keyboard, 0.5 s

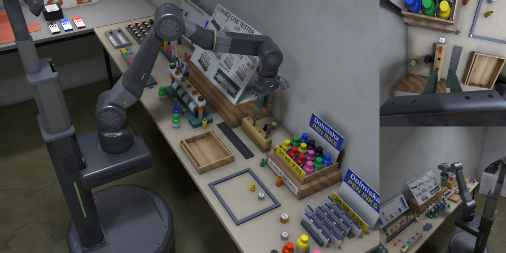R 277 879 1138, 0 100 0, -75 0 -66, 24. Base. Camera 1088, 0 65 76, 100 1 0

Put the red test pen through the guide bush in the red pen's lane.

> d27 f17 s26
